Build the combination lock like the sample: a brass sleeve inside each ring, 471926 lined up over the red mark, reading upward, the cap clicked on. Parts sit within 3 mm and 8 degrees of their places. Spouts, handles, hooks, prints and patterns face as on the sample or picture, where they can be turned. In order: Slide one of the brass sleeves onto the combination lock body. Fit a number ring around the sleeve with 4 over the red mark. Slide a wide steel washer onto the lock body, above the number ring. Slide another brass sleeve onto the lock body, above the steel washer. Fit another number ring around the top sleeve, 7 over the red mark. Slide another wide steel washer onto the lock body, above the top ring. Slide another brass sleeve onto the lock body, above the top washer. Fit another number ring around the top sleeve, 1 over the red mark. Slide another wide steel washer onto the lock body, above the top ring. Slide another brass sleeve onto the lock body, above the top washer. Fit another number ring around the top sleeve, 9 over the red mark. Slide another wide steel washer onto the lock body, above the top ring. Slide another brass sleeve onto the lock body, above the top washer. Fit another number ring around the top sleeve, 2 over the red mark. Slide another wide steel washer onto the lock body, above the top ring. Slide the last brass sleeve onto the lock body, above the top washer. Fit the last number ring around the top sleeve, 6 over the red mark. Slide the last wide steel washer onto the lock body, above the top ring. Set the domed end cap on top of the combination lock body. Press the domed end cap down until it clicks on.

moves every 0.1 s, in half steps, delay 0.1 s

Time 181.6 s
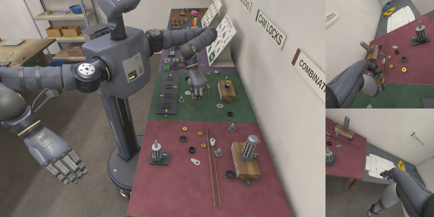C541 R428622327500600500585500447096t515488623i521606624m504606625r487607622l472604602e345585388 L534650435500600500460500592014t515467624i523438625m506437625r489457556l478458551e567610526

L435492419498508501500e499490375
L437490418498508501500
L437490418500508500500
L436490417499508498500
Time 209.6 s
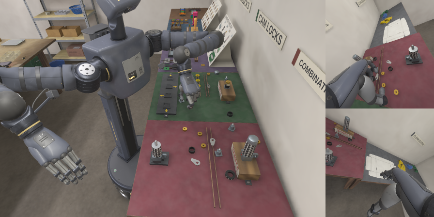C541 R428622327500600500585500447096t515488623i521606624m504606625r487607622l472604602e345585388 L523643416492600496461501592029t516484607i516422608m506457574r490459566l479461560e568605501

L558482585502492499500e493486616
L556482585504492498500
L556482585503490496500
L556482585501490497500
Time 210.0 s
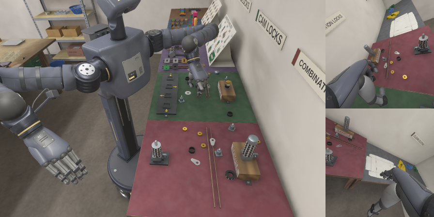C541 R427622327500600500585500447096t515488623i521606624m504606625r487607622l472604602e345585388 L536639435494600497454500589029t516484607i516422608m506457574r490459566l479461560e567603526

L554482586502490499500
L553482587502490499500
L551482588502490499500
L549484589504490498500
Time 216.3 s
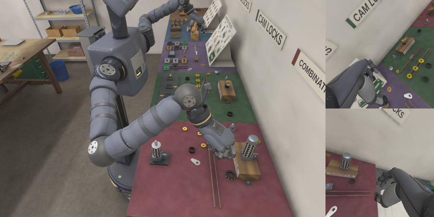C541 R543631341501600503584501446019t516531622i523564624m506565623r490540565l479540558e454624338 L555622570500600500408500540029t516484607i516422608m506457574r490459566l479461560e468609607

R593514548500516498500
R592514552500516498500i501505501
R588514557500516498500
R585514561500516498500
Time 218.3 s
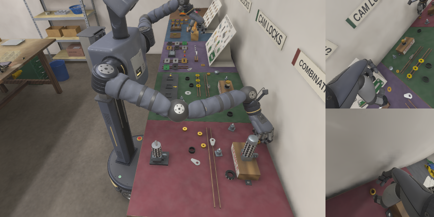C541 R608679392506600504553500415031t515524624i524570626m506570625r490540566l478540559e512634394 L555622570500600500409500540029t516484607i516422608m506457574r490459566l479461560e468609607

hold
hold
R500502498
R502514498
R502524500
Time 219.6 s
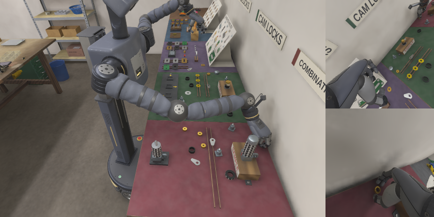C541 R608687392506600503554500416031t515524624i524570626m506570625r490540566l478540559e511637396 L555622570500600500408500540029t516484607i516422608m506457574r490459566l479461560e468609607

Rt500504500i500495500m500496500
Rt500511500i500488500m500488500
Rt501504499i499498499m500498499
R500502500t501508498i499496498m500496498r500500498l501500498
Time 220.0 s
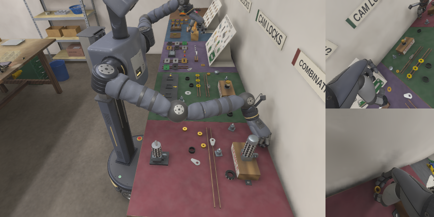C541 R608687392506600503553499416018t514530624i524563626m506564625r490540566l478540559e511637396 L555622570500600500409500540029t516484607i516422608m506457574r490459566l479461560e468609607

Rt501511497i499495498m500497498r500500497
Rr500500497l501500497
Rr500500497
Rt502508498r500500497l500500498
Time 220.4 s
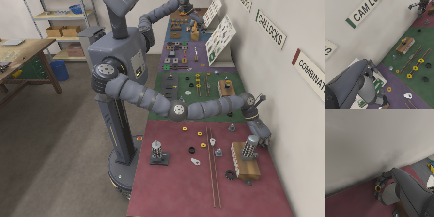C541 R608687392506600503553500415014t514534623i524563625m506562624r490540563l479540557e511637396 L555622570500600500408500540029t516484607i516422608m506457574r490459566l479461560e468609607

Rt502506499r500500497l500500498
Rt501504499i499495499m500499500r500500497l500500498
Rt501505499l500501498
Rr500501498l500501498
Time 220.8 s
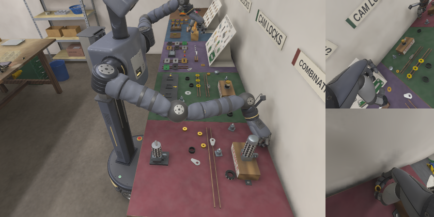C541 R608687392506600504553500415015t515533624i524563625m506562624r490540559l479540554e511637396 L555622570500600500408500540029t516484607i516422608m506457574r490459566l479461560e468609607

R500494500l500501498
R500484500e503488493
R500470498t501506499m500498500r499501499l500501499
R495458497
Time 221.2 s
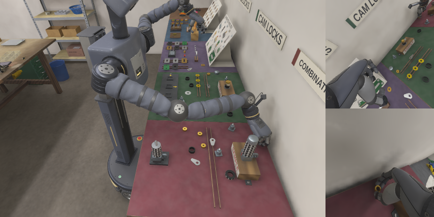C541 R608684392506600503553500415015t515533624i524563625m506562624r490541558l478541552e511636395 L555622570500600500409500540029t516484607i516422608m506457574r490459566l479461560e468609607

R488440490500494500500
R481424481500490500500t502507498i499494499m500497500r500501499
R471412474500486500500
R465406469500484502500t502509497i499494498m500497498r500501499
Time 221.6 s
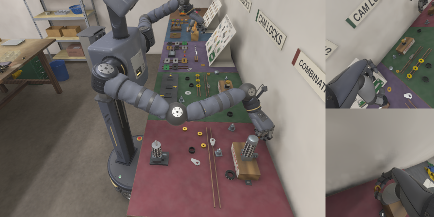C541 R605670390506600504558499418014t515533624i524563626m506562625r490542557l478542552e510634388 L555622570500600500409500540029t516484607i516422608m506457574r490459566l479461560e468609607

R460404468500482502500t501510497i499493498m500497498e478472437
R459406470502480500500t501511497l500500499e474472437
R452412465500478500500e468476438
R445418460500474500500
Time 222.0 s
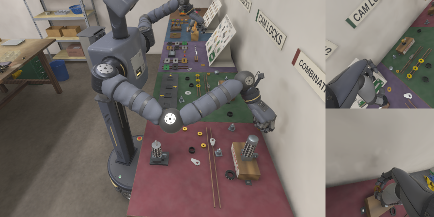C541 R595649383506600505569500428014t515533624i524563626m506561624r490543556l478542551e504629374 L555622570500600500408500540029t516484607i516422608m506457574r490459566l479461560e468609607

R434442456500470502500i499492498
R424466454500466502500
R418486457502464502500
R417496461502464500500
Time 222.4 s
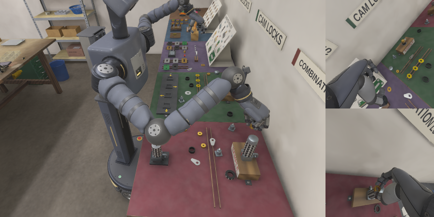C541 R580638373504600505584499446014t515533624i524563626m506561624r490543556l478542551e493627359 L555622570500600500409500540029t516484607i516422608m506457574r490459566l479461560e468609607

R415502465500462500500
R414504469500462502500
R413506476502464502500e407500454
R414508480502464502500
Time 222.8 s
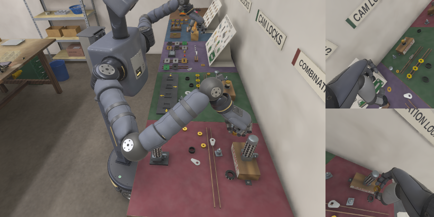C541 R561638366502600506596500472014t515533624i524563626m506561624r490543556l478542551e473630347 L555622570500600500409500540029t516484607i516422608m506457574r490459566l479461560e468609607

R412508484500462500500
R413506488500462500500
R412506494502464502500
R411508500502464502500
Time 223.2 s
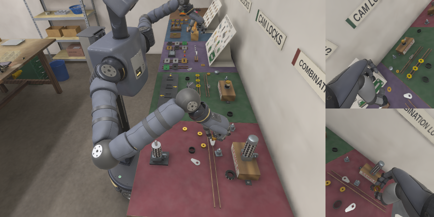C541 R541640363500600506600499501014t515533624i524563626m506561624r490543556l478542551e451629339 L555622569500600500409500540029t516484607i516422608m506457574r490459566l479461560e468609607

R410508505502462502500
R408508507502462502500
R409506511502464500500
R408506519500462500500
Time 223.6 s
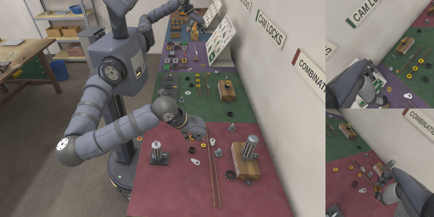C541 R520641364498600506596500529014t515533624i524563626m506561624r490543556l478542551e428619336 L555622569500600500409500540029t516484607i516422608m506457574r490459566l479461560e468609607

R407506525500462502500e406342534
R409506527502466502500
R417504526502468500500
R427506524502470500500
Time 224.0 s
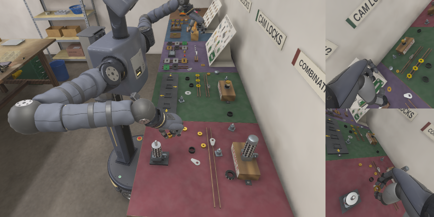C541 R500643370496600505584501554014t515533624i524563626m506561624r490543556l478542551e407589343 L555622570500600500408500540029t516484607i516422608m506457574r490459566l479461560e468609607

R446506517502478500500
R463504512502484502500
R477502510t503508497
R489500506t502507498i498494498m500498500
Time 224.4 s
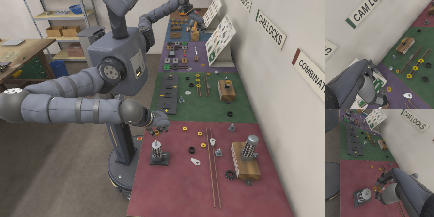C541 R489643374496600505574500567014t515533624i524563626m506561624r490543556l478542551e398583349 L555622570500600500408500540029t516484607i516422608m506457574r490459566l479461560e468609607

Rt502507498
Ri499494498m500499500l501500501
R500500498
hold
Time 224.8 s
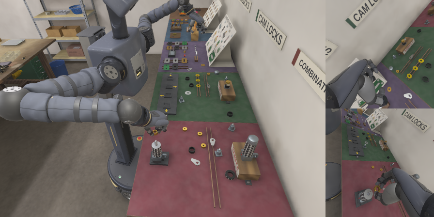C541 R488643375495600505574500567014t516533624i524563626m506561625r490543556l478542551e397582350 L555622570500600500409500540029t516484607i516422608m506457574r490459566l479461560e468609607

R500500500
hold
R500502500
R500516498
R500530498
R500538498
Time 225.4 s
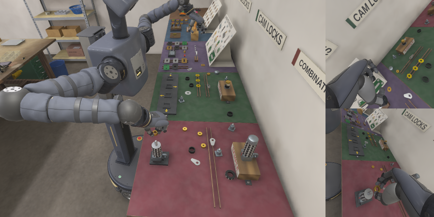C541 R488645374495600505574500567014t516533624i524563626m506561625r490543556l478542551e397582349 L555622570500600500409500540029t516484607i516422608m506457574r490459566l479461560e468609607

R500540498
R500534500
R500522500
R500514500
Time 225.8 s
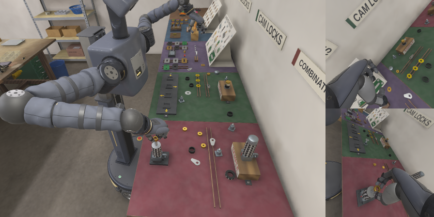C541 R488653374495600505574500567014t516533624i524563626m506561625r490543556l478542551e399584348 L555622569500600500408500540029t516484607i516422608m506457574r490459566l479461560e468609607

R500512500
R500512500
R500512500
R500518500
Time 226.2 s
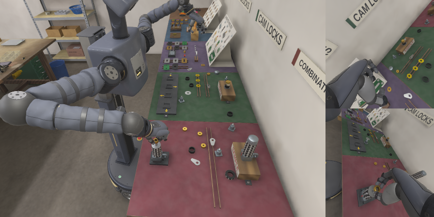C541 R488656374495600505574500567014t516533624i524563626m506561625r490543556l478542551e400584347 L555622570500600500408500540029t516484607i516422608m506457574r490459566l479461560e468609607

R500524500
R500518500
R502508500t500507498m500498499
R500504500
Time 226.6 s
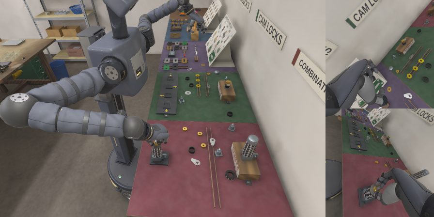C541 R488660374495600505574500567014t516533624i524563626m506561625r490543556l478542551e401585346 L555622569500600500408500540029t516484607i516422608m506457574r490459566l479461560e468609607

hold
hold
R500498500t501505499i499496499
R500496500t500502500i500499500m500499500
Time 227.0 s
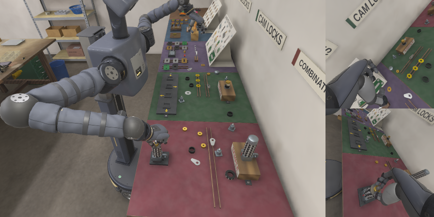C541 R488661374495600505574500567014t515532624i524562626m506561625r490543556l478542551e401586346 L555622570500600500409500540029t516484607i516422608m506457574r490459566l479461560e468609607

R500494500t500499500i500501500m500501500
R500490500t500498500i500502500m500502500
R500482500t500497500i500503500m500504500
R500474500t500496500i500504500m500505500
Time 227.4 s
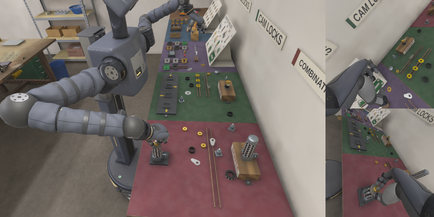C541 R488660374495600505574500567017t515531624i524564626m506562625r490543556l478542551e400585347 L555622570500600500408500540029t516484607i516422608m506457574r490459566l479461560e468609607

R500460500498500498500t500494500i500506500m500506501r500499502l500499501
R500450500i500504500r500498506l501498505
R498460502495500495500m500503500r500499504l500499504
R498478502493500493500l500499503
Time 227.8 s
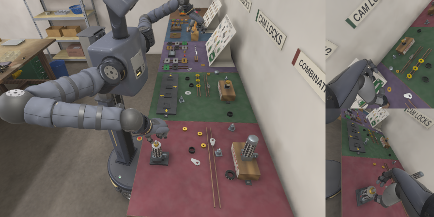C541 R488651374496600504574500567029t515525624i524570626m506568625r490541559l478540553e398583349 L555622570500600500408500540029t516484607i516422608m506457574r490459566l479461560e468609607

R498492500495500495500r500500502l500500502
R500498500497500496500
R500500500r500500502l500500502
Rr500500502
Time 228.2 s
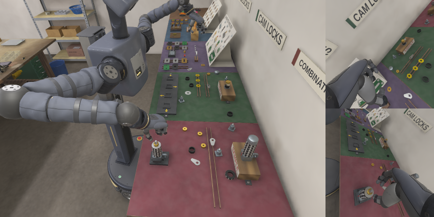C541 R488648374500600500574500567031t515524624i524570626m506570625r490541562l478540557e395581351 L555622570500600500409500540029t516484607i516422608m506457574r490459566l479461560e468609607

Rr500500502l500500502
Rr500500502l501500501
Rl501500501 B500500502
Rr500499501 B500500511
Rl500499501 B500500529
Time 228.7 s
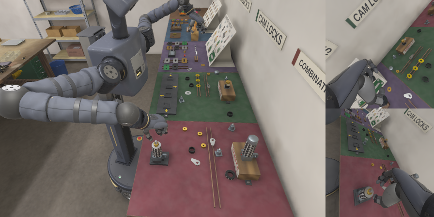C541 R488648374500600500574500567031t515524624i524570626m506570625r490541565l479540559e396581351 L555622570500600500408500540029t516484607i516422608m506457574r490459566l479461560e468609607

R502500502 L498500502 B500500545
B500500552
B500500547
B500500533
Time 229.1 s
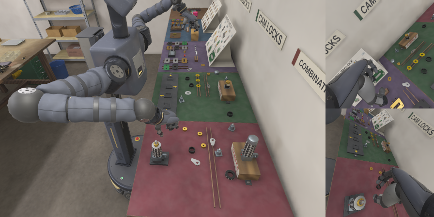C541 R500648381500600500566500575031t515524624i524570626m506570625r490540566l478539560e411582346 L543622583500600500404500529029t516484607i516422608m506457574r490459566l479461560e452609609

B500500514
R498500496 L502498496
hold
R500500500
